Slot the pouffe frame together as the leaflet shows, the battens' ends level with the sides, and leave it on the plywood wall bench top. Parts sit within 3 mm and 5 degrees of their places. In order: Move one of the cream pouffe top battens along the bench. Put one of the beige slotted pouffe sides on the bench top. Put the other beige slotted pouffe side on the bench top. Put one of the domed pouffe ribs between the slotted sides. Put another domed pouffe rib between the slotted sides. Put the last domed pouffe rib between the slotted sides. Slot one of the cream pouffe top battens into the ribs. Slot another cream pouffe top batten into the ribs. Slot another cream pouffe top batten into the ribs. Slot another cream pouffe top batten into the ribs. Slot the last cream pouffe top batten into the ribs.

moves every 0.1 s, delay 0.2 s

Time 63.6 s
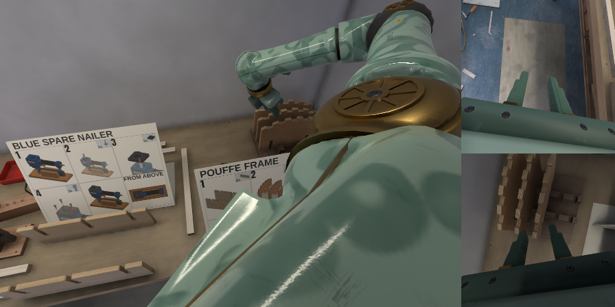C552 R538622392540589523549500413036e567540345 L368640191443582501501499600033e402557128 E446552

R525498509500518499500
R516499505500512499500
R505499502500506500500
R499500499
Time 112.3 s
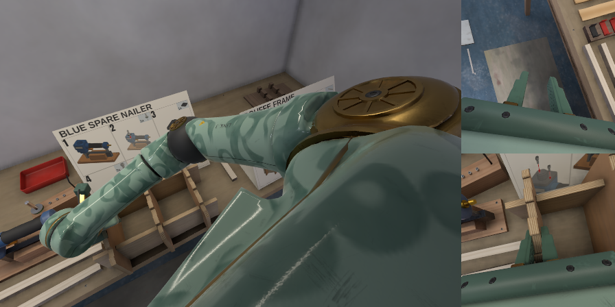C552 R411651310476586545588500548012e481580321 L374638194443582501501499600033e408558131 E446552

hold
hold
hold
R500505500500500500524
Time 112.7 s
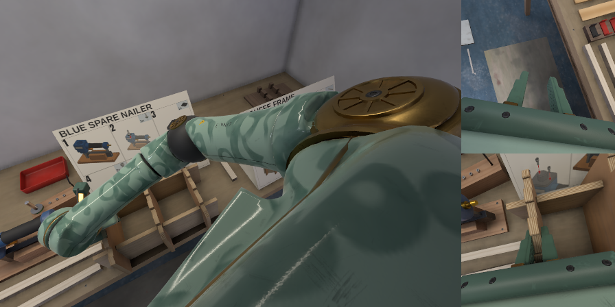C552 R411650310476586545588500547012e481580321 L374638194443582501501499600033e408558131 E446552

hold
hold
hold
hold
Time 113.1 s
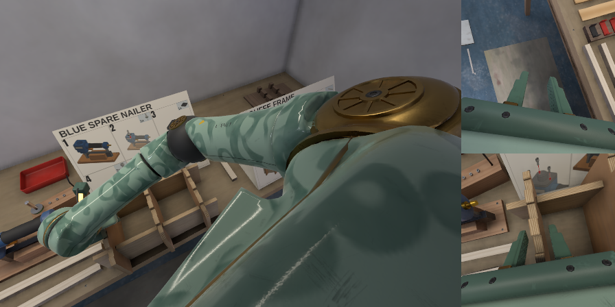C552 R411650310476586545588500547036e481580321 L374638194443582501501499600033e408558131 E446552

hold
R501504500
R501496500
R501484500
R505471506501500499500
R510462515502499496500
R520469528503499494500
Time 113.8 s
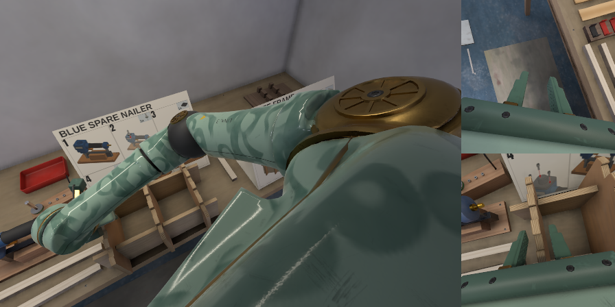C552 R412642311476586545588499548036e482577325 L374638194443582501501499600033e408558131 E446552

R532484542504500493500
R539498550503500493500 L501505500
R541504552502500494500
R541506551502500496500
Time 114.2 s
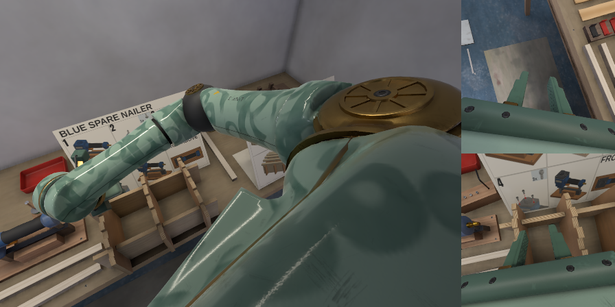C552 R423632326483586549587490549036e491571338 L374638194443582501501499600033e408558131 E446552

R541507550503500497500
R541507550505500499500
R541507549506499501500
R541506549507499501500
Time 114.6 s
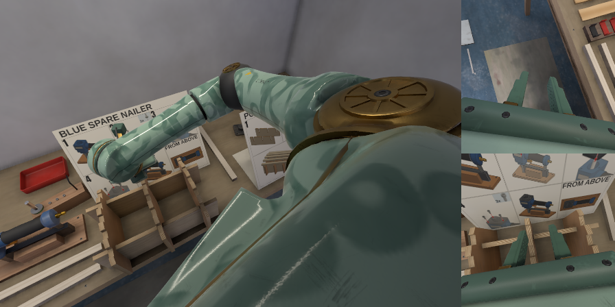C552 R440632347486584552586485548036e510567350 L374638194443582501501499600033e408558131 E446552

R541506549507499501500e546487513
R541506548507499502500e545486510
R540506548508498503500e545487506
R540506548508498503500
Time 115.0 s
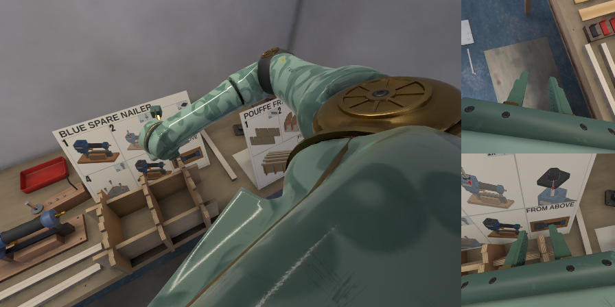C552 R457632368483578560586482548036e530562355 L374638194443582501501499600033e408558131 E446552

R539505546508498503500
R532506537507499502500
R524506527506499502500
R513505516
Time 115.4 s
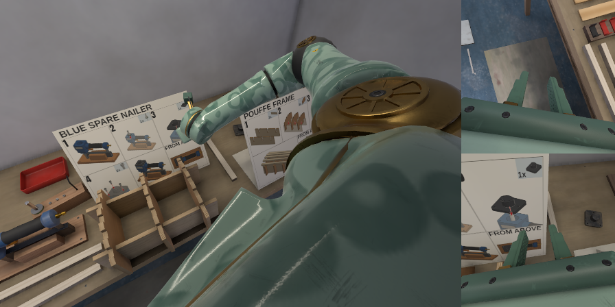C552 R473633386478570568585480548036e546558356 L374639194443582501501499600033e408558131 E446552

hold
hold
hold
hold
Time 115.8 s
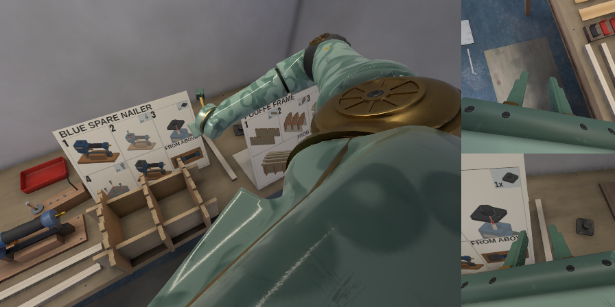C552 R476633391477568570585479548036e549557355 L374639194443582501501499600033e408558131 E446552

hold
R501506500
R502508500
R502509500
R501508500
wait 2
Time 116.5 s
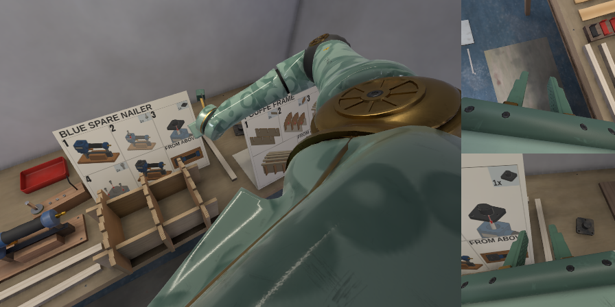C552 R476634391477568570585479548036e549558355 L374639194443582501501499600033e408558131 E446552

hold
R505521497496501498497
R511538495492502496507
R515552493490502494500
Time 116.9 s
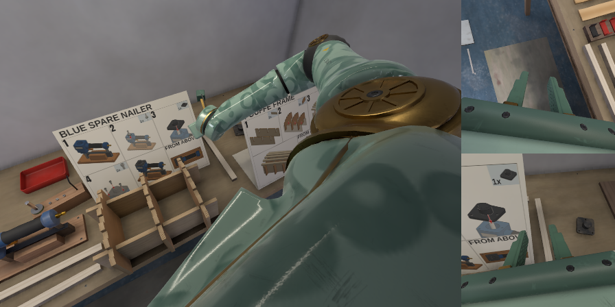C552 R477636390478570568585480548034e548558355 L374639194443582501501499600033e408558131 E446552

R517558492488503492500
R518560491487503492500e481515498
R517558492488503493500e483516496
R514551496492502496500e485518494
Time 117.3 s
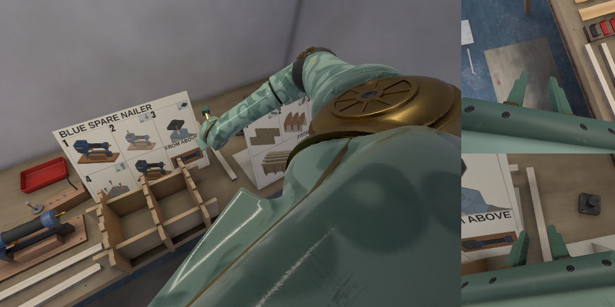C552 R484658387488582556585479548033e542565354 L374639194443582501501499600033e408558131 E446552

R510544499496501498500
R507534501
R504526501
R502516500
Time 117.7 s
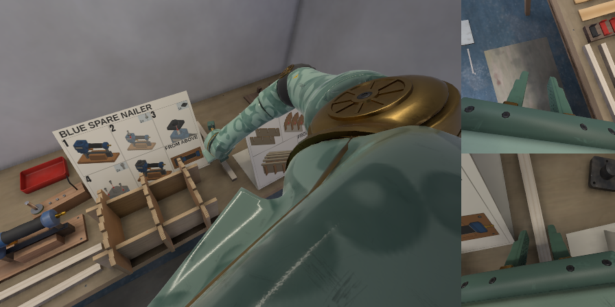C552 R488675387493586550585479548033e537572351 L374639194443582501501499600033e408558131 E446552

R501508500
hold
hold
R500505500500500500467
hold
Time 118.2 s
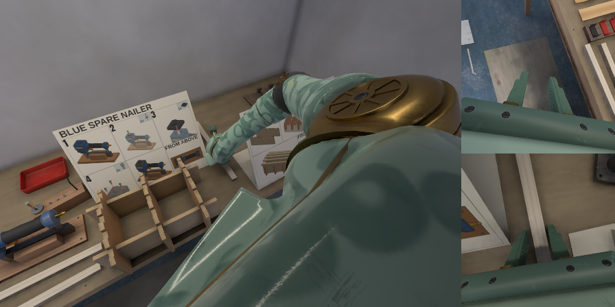C552 R489678387493586550585479548033e536574351 L374639194443582501501499600033e408558131 E446552

hold
hold
hold
hold
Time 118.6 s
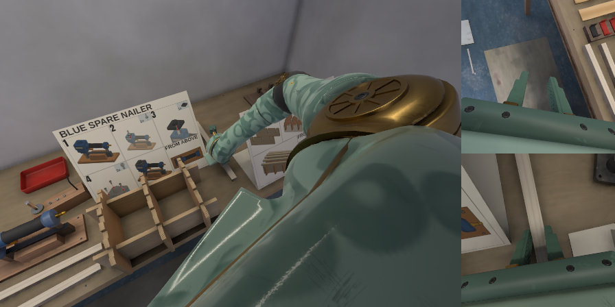C552 R489677387493586550585479548022e536574351 L374639194443582501501499600033e408558131 E446552

R498494499
R496481497
R494470497
R494465496
R494456496500501500500
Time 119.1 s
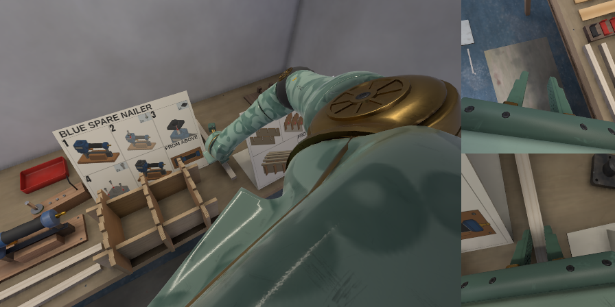C552 R488671386493586550585479548021e539569353 L374639194443582501501499600033e408558131 E446552

R494447496501502501500
R496443496501503501500
R500442496502504502500
R505441496503505502500
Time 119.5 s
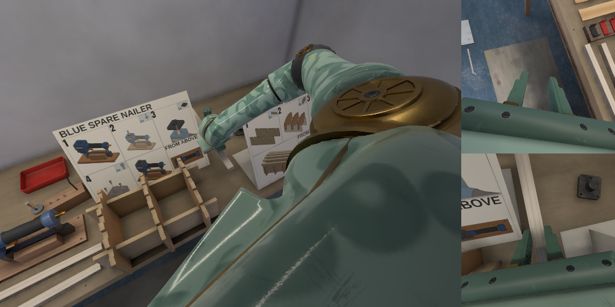C552 R485649384493586551586480547021e548558356 L374639194443582501501499600033e408558131 E446552

R508441495503505503500
R507442492504501505500
R502447486504495506500
R489461479503486506500
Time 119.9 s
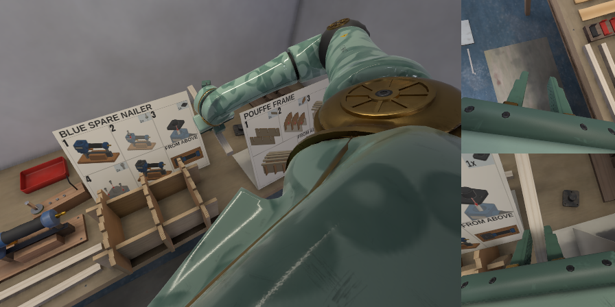C552 R487622382492584554589482541021e559548355 L374639194443582501501499600033e408558131 E446552

R475477473501478504500
R467490469500474503500
R465499466499473502500
R467507463498473502500
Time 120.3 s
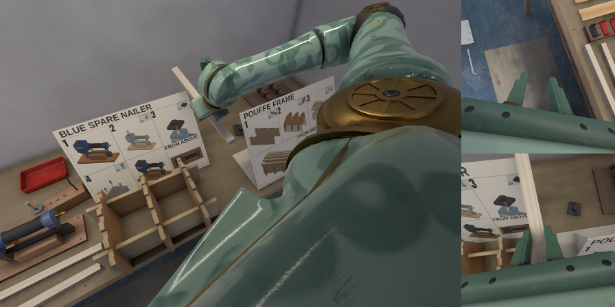C552 R481606372473581553578486560021e564544353 L374639194443582501501499600033e408558131 E446552

R469514459498473502500e487503505
R472523453498473502500
R475530449498473502500
R481537446498473501500
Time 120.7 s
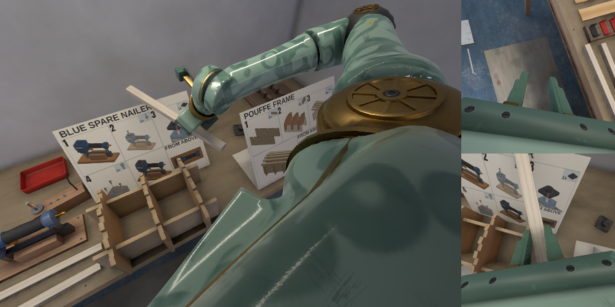C552 R467607356454581537550489586021e558546355 L374638194443582501501499600033e408558131 E446552

R487540445497474501500
R492542445497474500500
R497542447497473498500
R502537453497473496500
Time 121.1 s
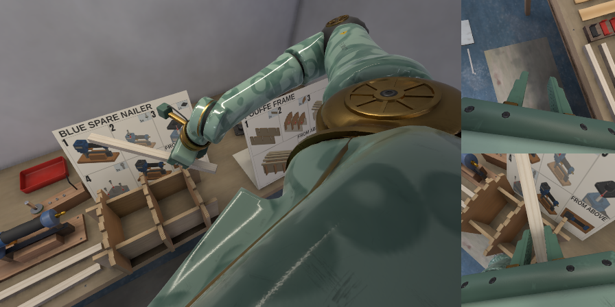C552 R460620334443581514514492599021e551553356 L374638194443582501501499600033e408558131 E446552

R506530460497474495500
R509524468498475494500
R511519475499477493500
R510516483499481494500
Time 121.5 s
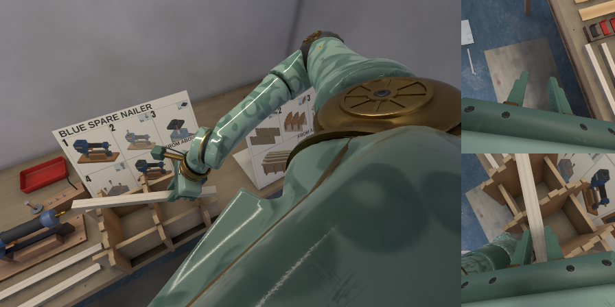C552 R461633315448585490475496597021e544557357 L374638194443582501501499600033e408558131 E446552

R507513489500487495500
R504509495500493497500
hold
hold
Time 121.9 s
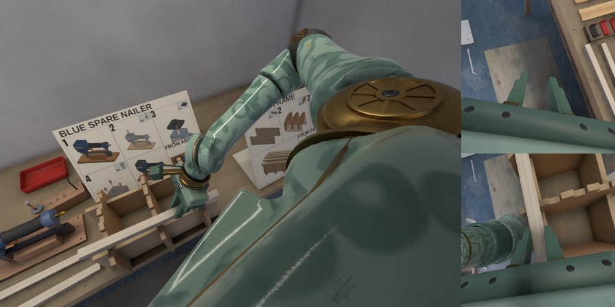C552 R464637309459588478453500588021e539555357 L374638194443582501501499600033e408558131 E446552

hold
R500511500500501501500
R500517499
R501518499
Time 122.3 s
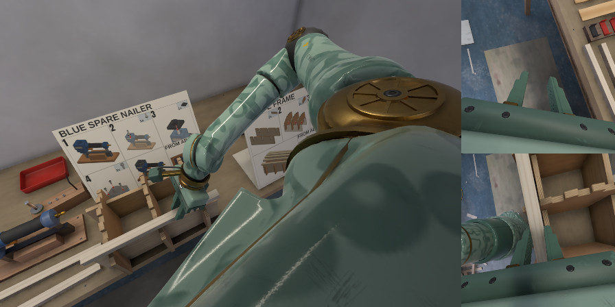C552 R464637309459588478452500588021e539556357 L374638194443582501501499600033e408558131 E446552

R501515501500500501500
R500514500
R500513500
R500513500
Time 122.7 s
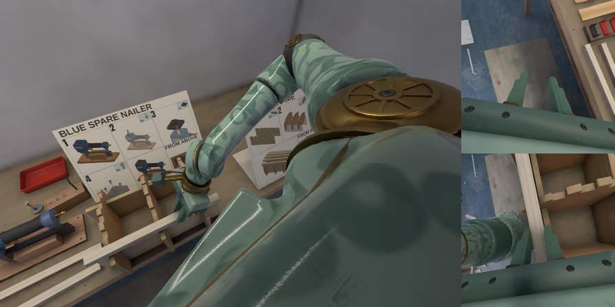C552 R464642309458588478452500588021e538559357 L374638194443582501501499600033e408558131 E446552

R500512500
hold
R501507500
hold
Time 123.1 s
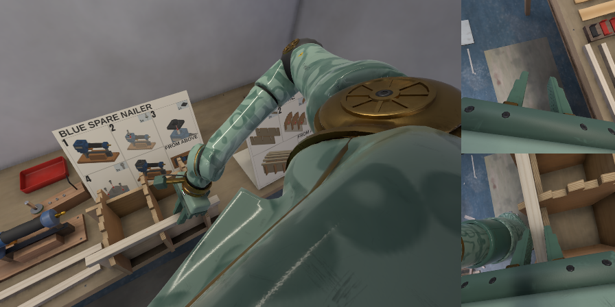C552 R464645309458588478452499588021e537560356 L374638194443582501501499600033e408558131 E446552

hold
R501506500500500499515
R501506500500500499512
R501506500500500500500
hold
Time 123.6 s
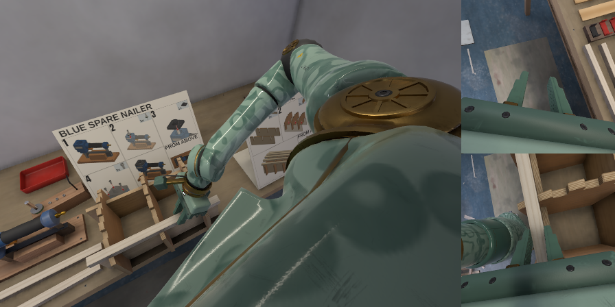C552 R464645309458588478452500588035e537560356 L374638194443582501501499600033e408558131 E446552

hold
hold
R500498500
R500484500
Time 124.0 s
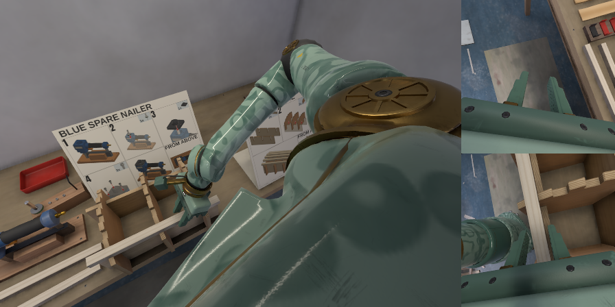C552 R464645309458588478452499588033e537560356 L374638194443582501501499600033e408558131 E446552

R500470502499503501500
R500462506498508503500
R500468512497514506500
R499483518497519508500
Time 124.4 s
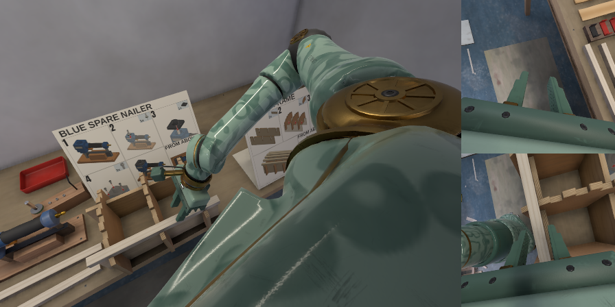C552 R465632310455587479457499590033e543554357 L374638194443582501501499600033e409558131 E446552

R501496524497522510500
R503501528497523511500
R507500534498522512500
R512496541499522512500
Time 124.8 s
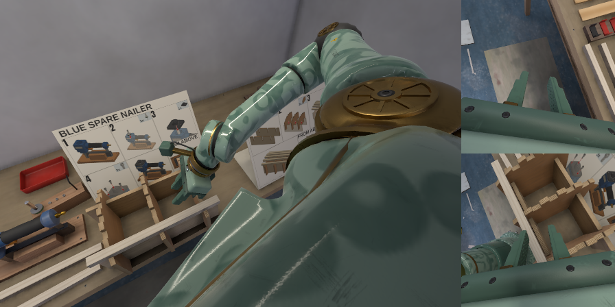C552 R465626319439579492486500599033e555553355 L374638194443582501501499600033e408558131 E446552

R517492545500520512500
R520489546501518512500
R524486544502516511500
R528484538503512510500
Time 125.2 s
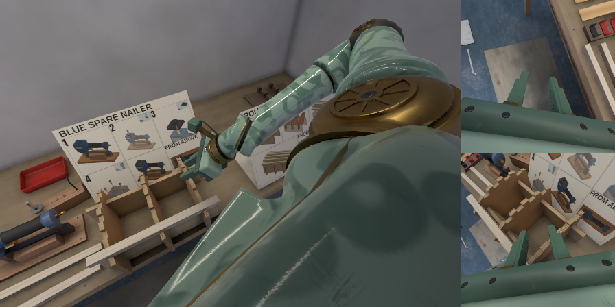C552 R471621338427567511515500599033e570547350 L374638194443582501501499600033e408558131 E446552

R532484533502508508500
R536486529501503505500
R539488527501500502500
R539489528501498500500
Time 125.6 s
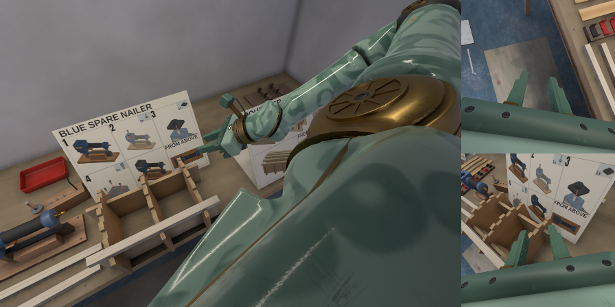C552 R484612352422558522527500596033e583535342 L374638194443582501501499600033e408558131 E446552

R538490527500496497500
R537491527499495494500e521492474
R537492528498494492500e514489481
R534492528498494491500
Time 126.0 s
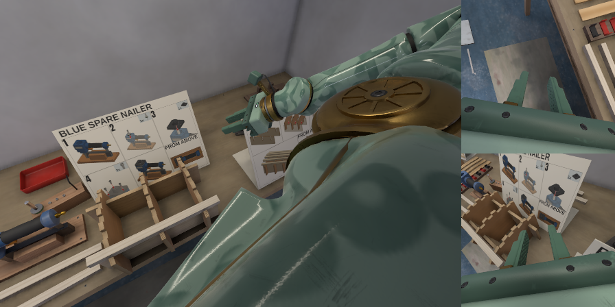C552 R501606364423561519523499597033e595529330 L374638194443582501501499600033e408558131 E446552

R529494525498494491500
R522497519498495492500
R513500512499497494500
R506503505
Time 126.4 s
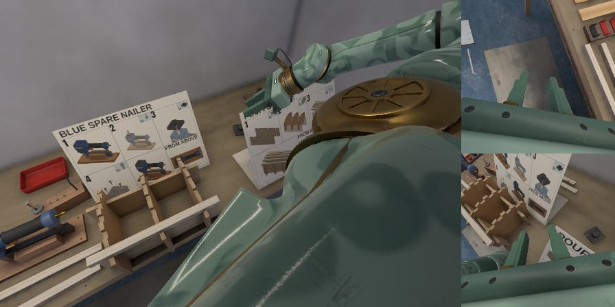C552 R513601374430571511515500599033e596525327 L374638194443582501501499600033e408558131 E446552

hold
hold
hold
B500499501
B499497503
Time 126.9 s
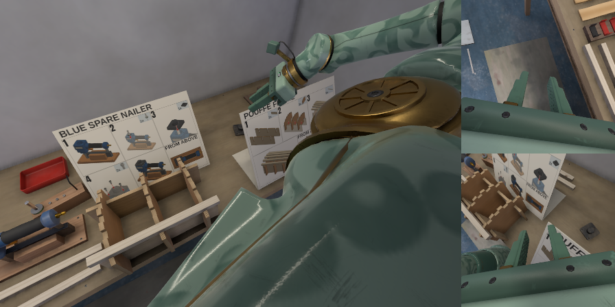C552 R515600375432573510514500599033e596524327 L374638194443582501501499600033e408558131 E446552

B497494507
B495490511
B494486515
B493483518
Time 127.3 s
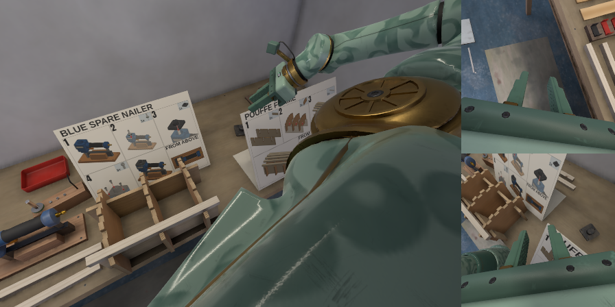C552 R515600375432573510514500599033e596524327 L374639194443582501501499600033e409558131 E446552

B492480522
B491477526
B489474529
B488471531
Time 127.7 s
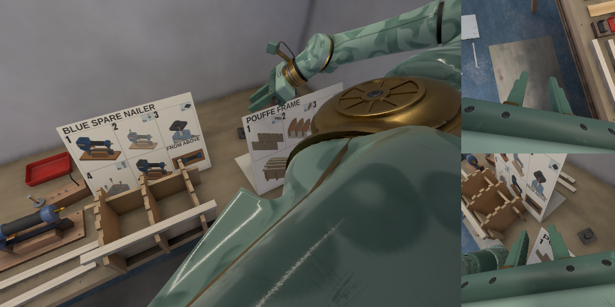C552 R515600375432573510514500599033e596524327 L374639194443582501501499600033e409558131 E446552

B487469534
B487466538
B488464541
R489492487 B486463541
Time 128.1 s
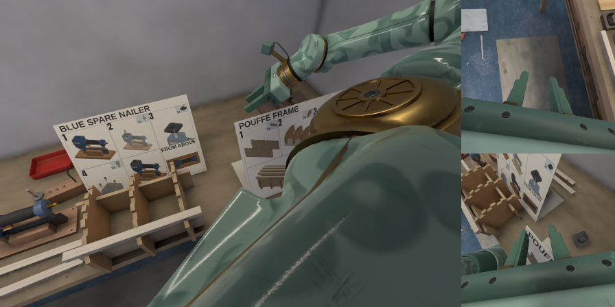C552 R509602373431572509514501599033e585522323 L368637192442581501501500600033e399557125 E445552

B484462542
B483459544
R497504506 B483457545
B483456546
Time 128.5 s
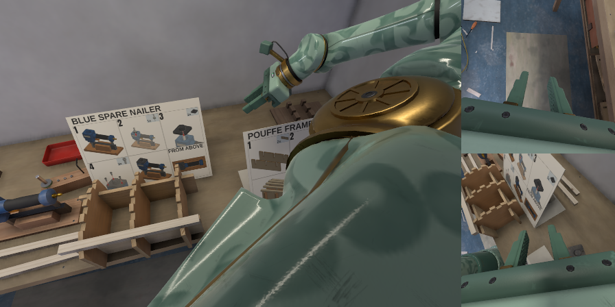C552 R509600373431572510514499599033e587521327 L368638192442582502501498600033e401556129 E446552

B483456547
B483457547
R497499499 L499503498 B483457547
B484458546
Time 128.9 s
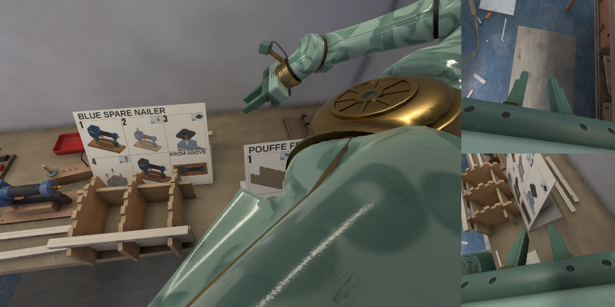C552 R509600372431572510514500599033e588521326 L368638192442582501501499600033e402556128 E446552

B484458545
R495500499 B484459544
L497504498 B485461542
B485463541
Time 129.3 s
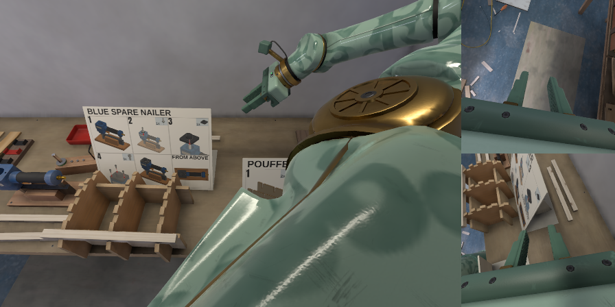C552 R508601372431572509514500599033e587521325 L368638191442582501501499600033e402556127 E446552

B487466538
B487467536
R516504507 L513492506 B487469533
B488471531
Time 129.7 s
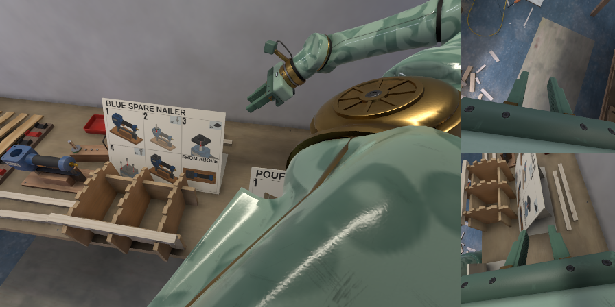C551 R515600375432573510514499599033e598523328 L375640194443582502501499600033e411556132 E446552

B490474528
B491478524
B492482520
B493485517
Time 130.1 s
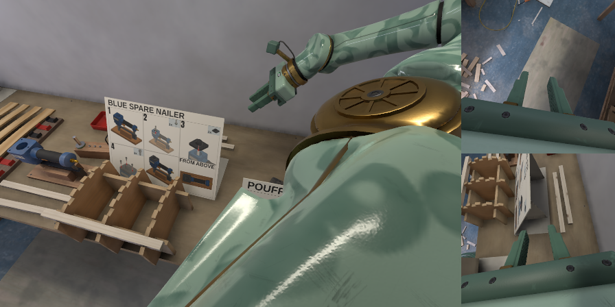C552 R515600375432573510514500599033e597523327 L375639194443582501501499600033e409556131 E446552

B495488514
B496491510
B498494506
hold
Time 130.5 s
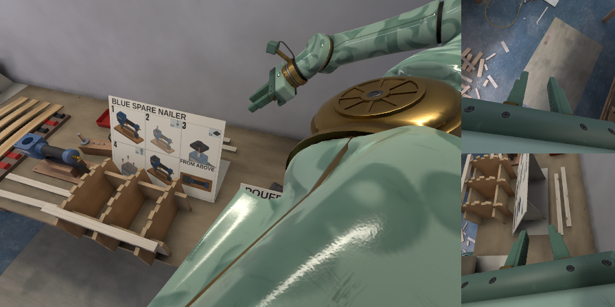C552 R514600375432572510514500599033e595523327 L374638194443582501501499600033e408556131 E445552

hold
R501500500
hold
hold
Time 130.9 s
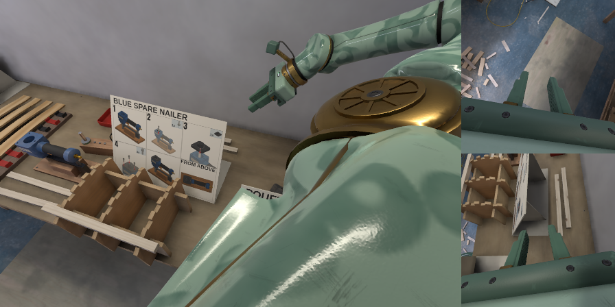C552 R515600375432573510514500599033e596523327 L374638194443582501501499600033e408556131 E446552

hold
hold
R500502500 L500502500
R500508500e498505502 L500509500e502511499
R500516500e496510502 L500517500e502520499
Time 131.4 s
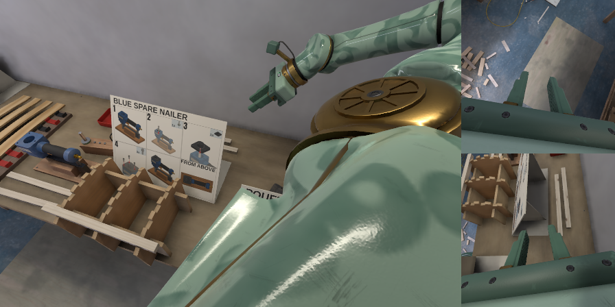C552 R515601375432573510514500599033e596523327 L374639194443582501501499600033e408557131 E446552

R500523500e495516503 L501523500e502525499
R500525500e496518503 L500524500e501525500
R500523500e497518502 L500522500e501523500
R500520500e498517501 L500520500e500521500
